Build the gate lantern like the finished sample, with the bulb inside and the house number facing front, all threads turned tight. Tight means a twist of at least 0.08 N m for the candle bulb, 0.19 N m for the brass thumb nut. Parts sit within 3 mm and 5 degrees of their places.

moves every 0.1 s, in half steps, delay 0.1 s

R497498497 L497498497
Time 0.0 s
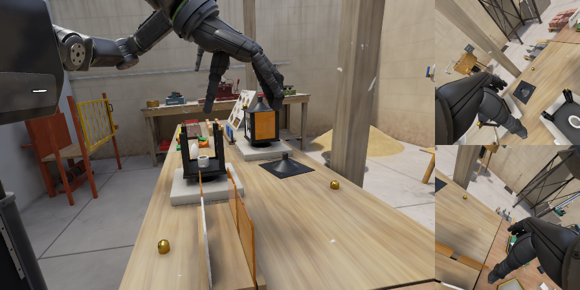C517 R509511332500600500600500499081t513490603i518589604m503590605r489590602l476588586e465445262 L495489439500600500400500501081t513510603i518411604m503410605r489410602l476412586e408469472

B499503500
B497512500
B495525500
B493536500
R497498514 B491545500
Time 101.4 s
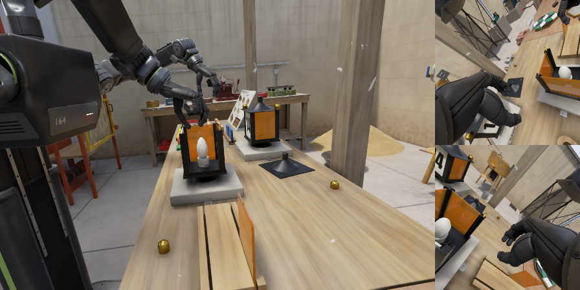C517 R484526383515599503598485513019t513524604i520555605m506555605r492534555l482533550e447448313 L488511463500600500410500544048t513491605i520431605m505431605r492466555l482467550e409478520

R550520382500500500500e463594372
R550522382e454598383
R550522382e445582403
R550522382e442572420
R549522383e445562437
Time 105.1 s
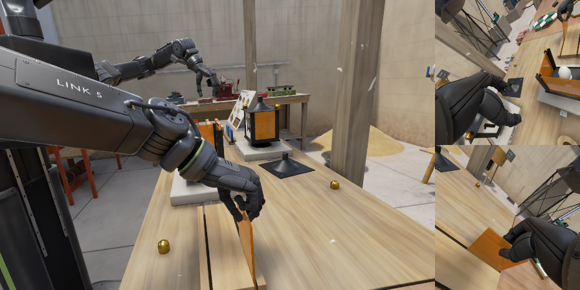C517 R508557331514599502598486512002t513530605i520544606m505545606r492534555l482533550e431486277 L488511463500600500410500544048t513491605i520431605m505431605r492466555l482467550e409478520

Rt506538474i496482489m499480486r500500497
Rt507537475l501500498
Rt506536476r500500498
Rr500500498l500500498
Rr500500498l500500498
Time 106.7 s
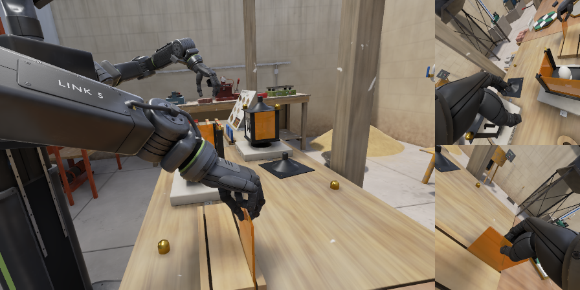C517 R509557331514599502598486512000t513534603i519544604m506544605r492535548l482534543e432486277 L488511463500600500410500544048t513491605i520431605m505431605r492466555l482467550e409478520

R497424500e487462496
R497402500e485458495
R497386500e476454492
R497376500500498500500
R497380500500488500500
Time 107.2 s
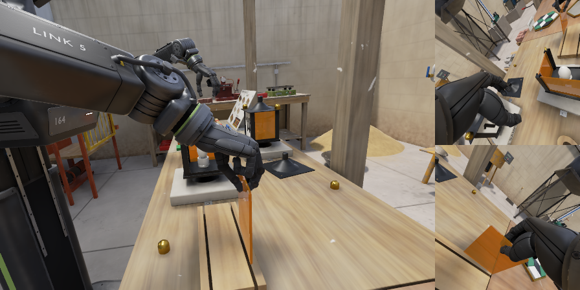C517 R508540331514599502598486512000t513534603i519545605m506544605r491535547l482535542e428479276 L488511463500600500410500544048t513491605i520431605m505431605r492466555l482467550e409478520

R497386500500478500500
R499394499500466500500
R497402500500460500500
R496408504500456500500e489478500
R493416513500454500500t504534478m497479486r500501500e496476504
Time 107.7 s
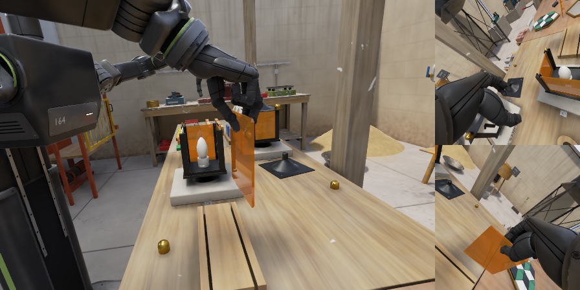C517 R508515331513599504595486529000t513534603i519545605m506544605r491535547l482535542e422472274 L488511463500600500410500544048t513491605i520431605m505431605r492466555l482467550e409478520

R490426527500454500500
R485440539500454500500
R479454553500456500500
R476468567501456499500
R470480581501456499500
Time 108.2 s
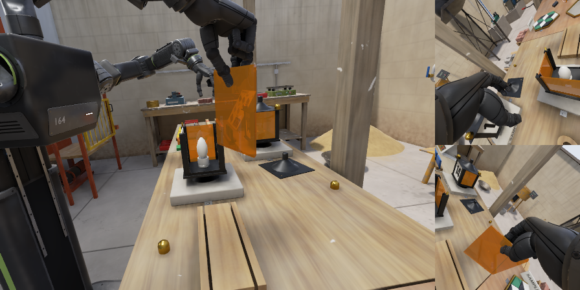C517 R506500338511599508579486560000t513534603i519545604m506544605r491536547l482535542e424468276 L488511463500600500410500544048t513491605i520431605m505431605r492466555l482467550e409478520

R467490593500454500500
R464496598500454500500e542488532
R463498603500454500500e545486538
R463498603500456500500e547490540
R463500603501456501500e552494545
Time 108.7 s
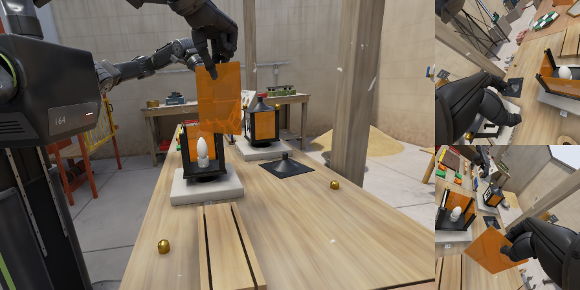C517 R499498358508599511553486584000t513534603i519545604m506544605r491536547l482535542e432466282 L488511463500600500410500544048t513491605i520431605m505431605r492466555l482467550e409478520

R463500603501456501500e554496550
R463500603503456500500e556498555
R463500603501456499500e557500562
R463498603501454499500e557502568
R464498601500456500500e558506575
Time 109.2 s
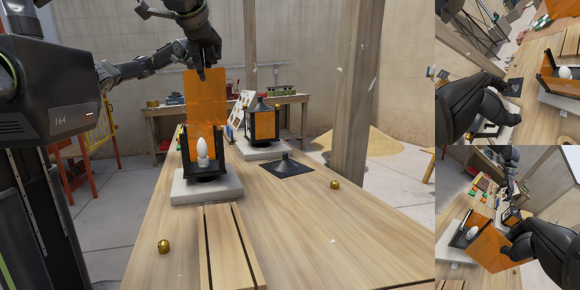C517 R492498380504599513525486596000t513534603i519545604m506544605r491536547l482535542e444464293 L488511463500600500410500544048t513491605i520431605m505431605r492466555l482467550e409478520

R464500598500456500500e555510577
R469506586501462501500e547512572
R473514567503470500500e536512560
R482524542501482499500t503534478i497482490m497479485
R490530518501492499500
